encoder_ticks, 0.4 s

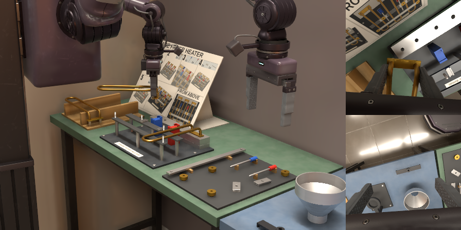R joints 8 126 -18 109 -70 31 106, 355 -501 338, 0 0 -100, 0 100 0, 110. L joints 95 59 -113 97 -72 0 -81, 473 327 148, 0 1 -100, -48 -88 -1, 53. Torso joints 794. Base. Camera -305 -1364 702, 43 84 -33, 89 -45 0
2138,3480,1843,3284,1254,2399,3254,110,3131,2720,767,3148,1231,2050,1124,53,794,0,0,2048

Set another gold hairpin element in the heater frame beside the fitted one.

2141,3483,1843,3284,1252,2403,3252,110,3115,2568,793,3128,1225,2060,1571,43,792,0,0,2048
